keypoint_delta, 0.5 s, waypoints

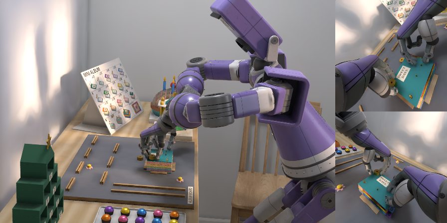R 30 686 1837, 8 94 -33, -97 -1 -26, 14, tips 15 33 124, 23 61 125, 7 62 126, -10 41 66. L -15 686 1746, 1 100 -1, 83 -1 -56, 24, tips 15 -27 125, 24 -66 125, 7 -66 126, -10 -40 66. Base. Camera 763, 2 28 96, 100 -6 0

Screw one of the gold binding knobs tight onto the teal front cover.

R500502500505500500496501498t500500500i500500500m500504501r500500500 L498500499503500523497499481t500500500i500500500m500501500r500500500 B500500500
